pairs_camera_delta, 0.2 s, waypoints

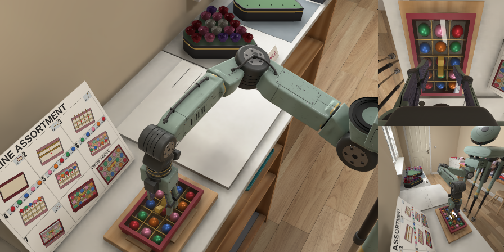R -75 202 1277, 0 66 75, -85 -40 35, 56. Base. Camera 1183, 0 -66 -75

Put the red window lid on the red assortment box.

position x=+0 y=-22 z=-26 rotation rx=+0.1 ry=+0.0 rz=+0.0 grip=+35 | base forward=+0 left=+0 turn_left=+0.0
